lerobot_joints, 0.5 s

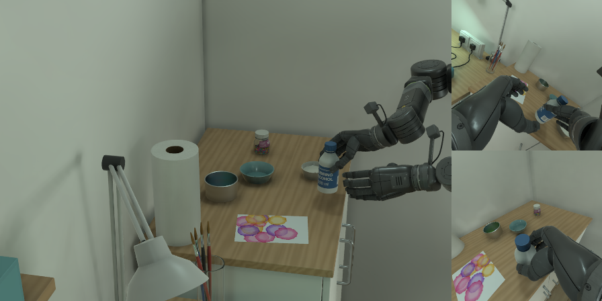R joints 82 16 -90 98 24 -95 155, 579 -5 115, 60 37 -71, 53 -85 0, 42, tips 16 19 124, 21 75 125, 3 76 125, -12 71 121, -28 72 109. L joints 23 31 -35 132 -4 -67 117, 491 94 146, 60 -71 -38, -77 -64 -2, 74, tips 15 -2 124, 21 -91 126, 4 -91 126, -13 -92 122, -28 -93 108. Torso joints 295. Camera 462 1699 972, 20 -88 -44, -98 -22 -1
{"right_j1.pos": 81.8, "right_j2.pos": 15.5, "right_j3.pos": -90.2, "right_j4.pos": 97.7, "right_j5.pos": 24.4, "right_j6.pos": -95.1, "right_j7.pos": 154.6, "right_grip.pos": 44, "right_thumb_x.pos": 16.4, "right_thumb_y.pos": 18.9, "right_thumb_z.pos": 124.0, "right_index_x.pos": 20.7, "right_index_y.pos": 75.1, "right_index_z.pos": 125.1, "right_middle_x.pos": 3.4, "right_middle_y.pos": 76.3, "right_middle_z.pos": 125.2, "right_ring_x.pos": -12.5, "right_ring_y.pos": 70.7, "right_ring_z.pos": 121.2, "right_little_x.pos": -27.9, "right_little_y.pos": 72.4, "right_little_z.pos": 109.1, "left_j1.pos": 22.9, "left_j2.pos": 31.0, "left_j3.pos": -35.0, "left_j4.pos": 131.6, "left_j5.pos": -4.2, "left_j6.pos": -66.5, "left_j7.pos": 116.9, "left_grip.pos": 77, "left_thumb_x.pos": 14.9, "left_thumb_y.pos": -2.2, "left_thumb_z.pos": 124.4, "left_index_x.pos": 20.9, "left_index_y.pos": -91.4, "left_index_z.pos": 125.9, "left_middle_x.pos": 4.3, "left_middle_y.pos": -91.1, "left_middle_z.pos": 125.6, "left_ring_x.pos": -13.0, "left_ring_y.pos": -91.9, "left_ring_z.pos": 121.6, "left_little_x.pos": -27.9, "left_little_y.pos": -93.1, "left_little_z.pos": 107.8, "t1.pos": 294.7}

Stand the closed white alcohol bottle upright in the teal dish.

{"right_j1.pos": 84.6, "right_j2.pos": 17.6, "right_j3.pos": -88.3, "right_j4.pos": 81.8, "right_j5.pos": 27.5, "right_j6.pos": -79.9, "right_j7.pos": 144.0, "right_grip.pos": 28, "right_thumb_x.pos": 17.5, "right_thumb_y.pos": 53.3, "right_thumb_z.pos": 112.9, "right_index_x.pos": 20.3, "right_index_y.pos": 55.6, "right_index_z.pos": 120.0, "right_middle_x.pos": 4.1, "right_middle_y.pos": 64.3, "right_middle_z.pos": 121.8, "right_ring_x.pos": -11.8, "right_ring_y.pos": 65.8, "right_ring_z.pos": 119.9, "right_little_x.pos": -27.8, "right_little_y.pos": 72.2, "right_little_z.pos": 109.1, "left_j1.pos": 22.9, "left_j2.pos": 31.1, "left_j3.pos": -35.0, "left_j4.pos": 131.7, "left_j5.pos": -4.2, "left_j6.pos": -66.6, "left_j7.pos": 116.9, "left_grip.pos": 78, "left_thumb_x.pos": 14.7, "left_thumb_y.pos": -2.4, "left_thumb_z.pos": 124.4, "left_index_x.pos": 20.9, "left_index_y.pos": -91.6, "left_index_z.pos": 125.9, "left_middle_x.pos": 4.3, "left_middle_y.pos": -91.3, "left_middle_z.pos": 125.6, "left_ring_x.pos": -13.0, "left_ring_y.pos": -92.1, "left_ring_z.pos": 121.5, "left_little_x.pos": -27.8, "left_little_y.pos": -93.3, "left_little_z.pos": 108.1, "t1.pos": 294.4}
